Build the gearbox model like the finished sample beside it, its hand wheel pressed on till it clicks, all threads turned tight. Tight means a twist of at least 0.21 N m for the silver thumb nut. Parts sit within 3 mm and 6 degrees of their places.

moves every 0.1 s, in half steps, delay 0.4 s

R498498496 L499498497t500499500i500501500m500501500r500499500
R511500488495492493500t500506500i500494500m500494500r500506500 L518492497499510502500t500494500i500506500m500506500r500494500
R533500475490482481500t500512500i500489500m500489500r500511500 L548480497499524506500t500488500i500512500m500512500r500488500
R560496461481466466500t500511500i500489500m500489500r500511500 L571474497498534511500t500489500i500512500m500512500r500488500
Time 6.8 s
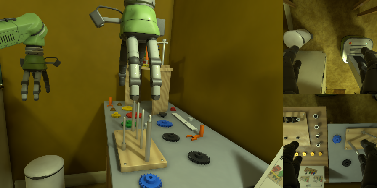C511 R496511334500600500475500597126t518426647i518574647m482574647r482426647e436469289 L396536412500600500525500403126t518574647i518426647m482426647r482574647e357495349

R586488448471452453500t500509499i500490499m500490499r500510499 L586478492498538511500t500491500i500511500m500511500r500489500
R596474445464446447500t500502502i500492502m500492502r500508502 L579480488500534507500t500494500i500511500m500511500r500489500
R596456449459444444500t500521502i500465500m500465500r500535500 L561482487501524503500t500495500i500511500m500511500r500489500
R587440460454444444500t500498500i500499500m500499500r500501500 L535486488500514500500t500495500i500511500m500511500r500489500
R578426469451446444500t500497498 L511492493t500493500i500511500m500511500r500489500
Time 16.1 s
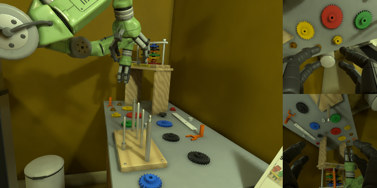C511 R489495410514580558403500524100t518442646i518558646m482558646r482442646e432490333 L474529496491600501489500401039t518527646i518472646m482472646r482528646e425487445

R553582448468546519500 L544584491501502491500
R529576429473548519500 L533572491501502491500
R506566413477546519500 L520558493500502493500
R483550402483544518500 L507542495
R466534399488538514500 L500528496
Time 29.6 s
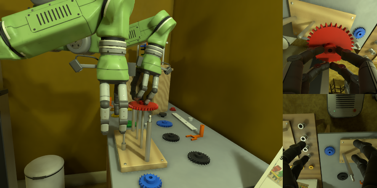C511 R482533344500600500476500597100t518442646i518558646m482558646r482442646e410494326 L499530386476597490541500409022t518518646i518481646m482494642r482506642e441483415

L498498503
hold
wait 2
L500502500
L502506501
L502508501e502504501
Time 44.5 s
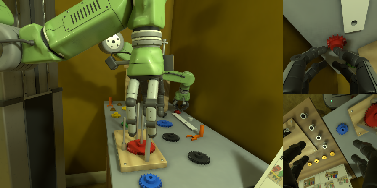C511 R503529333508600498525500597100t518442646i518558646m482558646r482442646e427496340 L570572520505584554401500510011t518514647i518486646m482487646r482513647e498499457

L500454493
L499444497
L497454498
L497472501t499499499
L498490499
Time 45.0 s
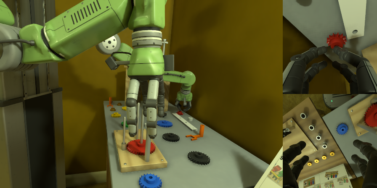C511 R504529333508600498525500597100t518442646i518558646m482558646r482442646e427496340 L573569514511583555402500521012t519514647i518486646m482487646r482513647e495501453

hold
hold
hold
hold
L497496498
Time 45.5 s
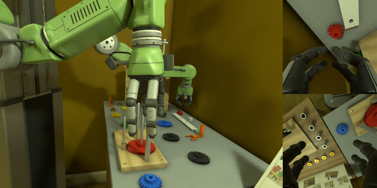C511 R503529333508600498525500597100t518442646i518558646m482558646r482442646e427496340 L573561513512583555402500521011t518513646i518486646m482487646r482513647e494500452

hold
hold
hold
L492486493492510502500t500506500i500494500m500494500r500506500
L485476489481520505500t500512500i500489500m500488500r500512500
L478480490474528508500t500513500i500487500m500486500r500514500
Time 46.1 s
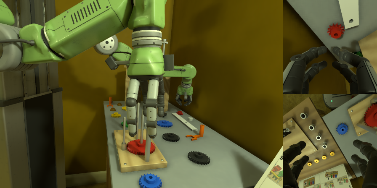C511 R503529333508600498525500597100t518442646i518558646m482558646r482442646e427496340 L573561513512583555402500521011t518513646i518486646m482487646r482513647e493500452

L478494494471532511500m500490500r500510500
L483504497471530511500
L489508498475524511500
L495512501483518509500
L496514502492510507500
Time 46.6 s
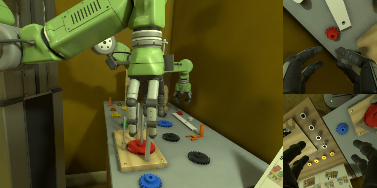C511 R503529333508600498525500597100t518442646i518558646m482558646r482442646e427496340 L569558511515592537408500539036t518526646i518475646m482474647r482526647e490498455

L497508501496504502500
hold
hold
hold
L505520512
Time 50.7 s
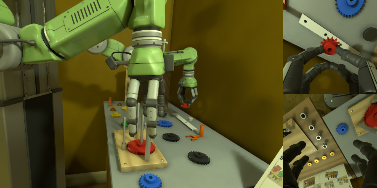C511 R504529333508600498525500597100t518442646i518558646m482558646r482442646e427496340 L567550471510599510431500572021t518518646i518481646m482494642r482506642e486494446

L452460399498520503500e467494474
L443462407499522502500e461506480
L433460413499522502500
L419460424499520497500
L411462435500520496500
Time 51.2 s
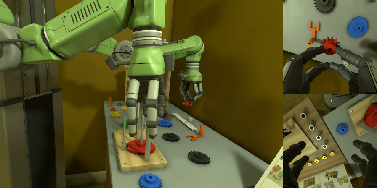C511 R504529333508600498525500597100t518442646i518558646m482558646r482442646e427496340 L560540442506600504445500584021t518518646i518481646m482494642r482506642e480489437

L402464446501520494500
L396466456502518492500
L390470462503518490500
L390476467503518490500
L395488470503516490500
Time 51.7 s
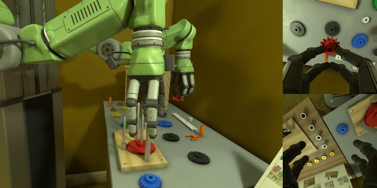C511 R504529333508600498525500597100t518442646i518558646m482558646r482442646e427496340 L542530420510599504462500593021t518518646i518481646m482494642r482506642e463489434

L403500472502514492500
L422516478501512494500
L446530485500508496500
L470532492501504498500
L488524497
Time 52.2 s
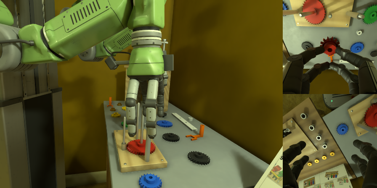C511 R503529333508600498525500597100t518442646i518558646m482558646r482442646e427496340 L511522409523597505479500598021t518518646i518481646m482494642r482506642e438493447

L497514498
hold
L498500499499502502500
hold
L499500502500500500500
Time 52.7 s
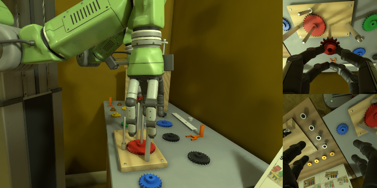C511 R503529333508600498525500597100t518442646i518558646m482558646r482442646e427496340 L502528406526596504484500599021t518518646i518481646m482494642r482506642e435497454

hold
L500500500
L503504499
L503508499500502500500e502512497
L502510501
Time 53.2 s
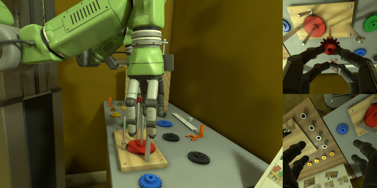C511 R503529333508600498525500597100t518442646i518558646m482558646r482442646e427496340 L501529406526597504485500599021t518518646i518481646m482494642r482506642e435497454

L500510500
L500508500
L498510499t500485494i500520493
L498510499
L500510500
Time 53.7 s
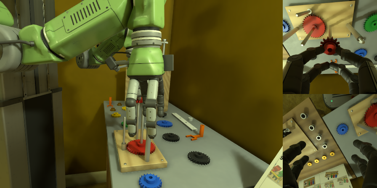C511 R503529333508600498525500597100t518442646i518558646m482558646r482442646e427496340 L502531406526597504485500599021t518518646i518481646m482494642r482506642e435499453

L500506500
hold
hold
hold
hold
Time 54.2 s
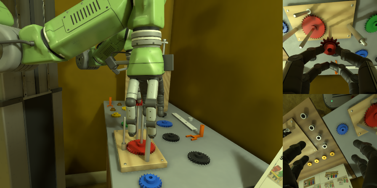C511 R503529333508600498525500597100t518442646i518558646m482558646r482442646e427496340 L502533406526597504485500599021t518518646i518481647m482494642r482506642e435500454

L500500500
hold
hold
L498520499501500498500
L498542499501500494500t501487495i499519493m500506498r500494498
L496556500502500485500i499518493m500505498r500495498
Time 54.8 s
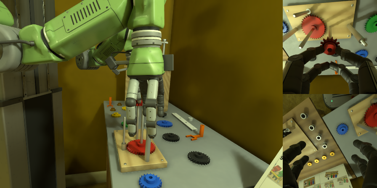C511 R503529333508600498525500597100t518442646i518558646m482558646r482442646e427496340 L502533406526597504485500599021t518518646i518481647m482494642r482506642e435500454

L494564499502500476500t500488495i499517494m500504498r500496498
L492566498505500468500i499516494
L491564499504500465500
L491564499504502470500m500503498r500496498
L494566499502502476500t500488496m500503499r500497499
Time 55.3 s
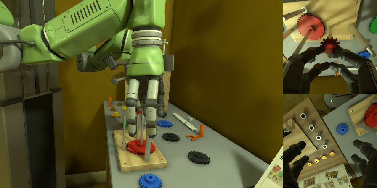C511 R503529333508600498525500597100t518442646i518558646m482558646r482442646e427496340 L502545406535593506485500599021t519518646i518481647m482494643r482506643e433505461

L497560498501500487500
L498548499500500496500
L498534499
L498524499
L498518499i499515495
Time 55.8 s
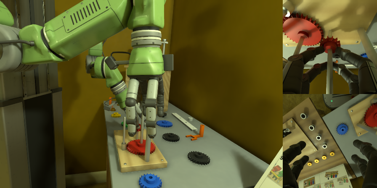C511 R503529333508600498525500597100t518442646i518558646m482558646r482442646e427496340 L501560406556582508486500599021t518518646i518481647m482493643r482506643e438506472

L498516499
L498510499
hold
hold
Lt500494498i500508498m500502499r500498499
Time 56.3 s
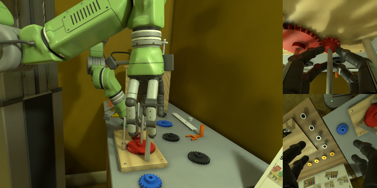C511 R503529333508600498525500597100t518442646i518558646m482558646r482442646e427496340 L501568406557582509485500599021t518518647i518481647m482493643r482506643e439508472

L500498500t500501500i500501500m500501500r500499500
Li500499500m500499500r500501500e499506502
L498492499t500501500i500498500m500498500r500502500
L498466499t500502500i500498500m500497500r500503500
L500438500t500503500i500497500m500497500r500503500
L500414500t500506500i500494500m500488502r500512502
L504398500t500504500i500496500m500487503r500514503
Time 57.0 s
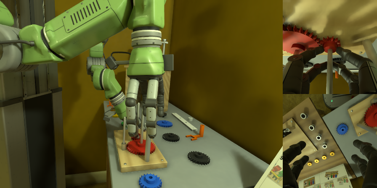C511 R503529333508600498525500597100t518442646i518558646m482558646r482442646e427497340 L501569406557582508485500599024t518520647i518480647m482493643r482507643e439509472

L526402503501500503500m500488503r500513503
L553418508500500504500m500492502
L582450510499502509500r500504501
L603480513500502512500i500500499
L614498515498502511500
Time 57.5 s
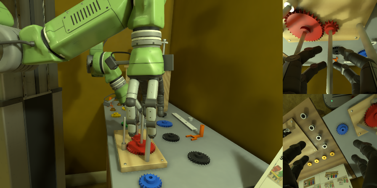C511 R503529333508600498525500597100t518442646i518558646m482558646r482442646e427497340 L502548406556582508486500599035t518525647i518475647m482481645r482519645e437505471

L617508517498504511500m500499500r500501500
L616514519498504511500
L614516519498502511500
L613518521498502511500
L609522524498504511500
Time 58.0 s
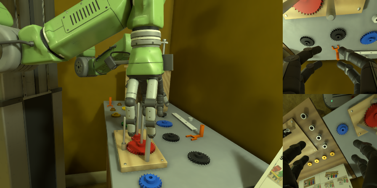C511 R503529333509600498525500597100t518442646i518558646m482558646r482442646e427497340 L526540410548587506488500599035t518526647i518475646m482475646r482525647e439511445

L604524532499504509500
L600526544500504507500
L589526558
L576526572500504500500
L555528585500504496500
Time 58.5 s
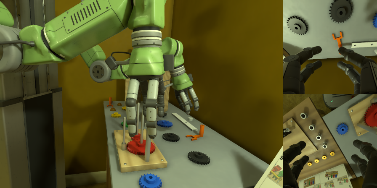C511 R503529333509600498525500597100t518442646i518558646m482558646r482442646e427497340 L557545416538592503491500600035t518526647i518475646m482475646r482525647e465511433

L535528596501504491500
L512526604502504489500
L495522608501504487500
L482522607500504484500
L476522606501504482500
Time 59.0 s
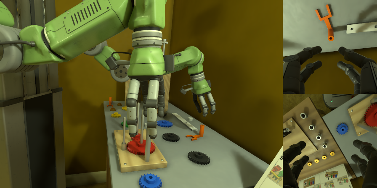C511 R504529333508600498525500597100t518442646i518558646m482558646r482442646e427497340 L578552435537593502495500600035t518526647i518475646m482475646r482525647e479511437

L475520603502504485500
L478520598502504485500
L483520582503502488500
L487516566502502489500
L491514548
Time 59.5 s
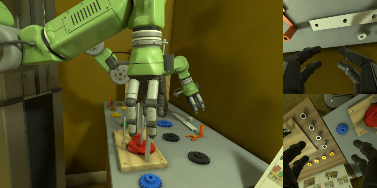C511 R503529333508600498525500597100t518442646i518558646m482558646r482442646e427497340 L576557464549587500499501600035t518526647i518475646m482475646r482525647e472515443

L496512530500500496500
L499504513502500497500
hold
L497500498
hold
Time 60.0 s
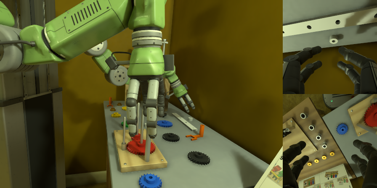C511 R504529333508600498525500597100t518442646i518558646m482558646r482442646e427497340 L573562482556583499502501600035t518526647i518475646m482475646r482525647e470516447

hold
hold
L519518499e515484506
L538538499e532482512
L538546499
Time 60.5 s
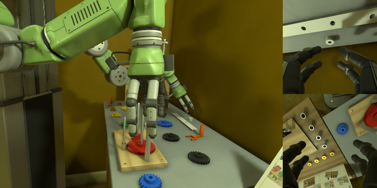C511 R504529333508600498525500597100t518442646i518558646m482558646r482442646e427497340 L573563484557582499502500600035t518526647i518475646m482475646r482525647e470517447

L527546497
L514534499
L503524499
hold
hold
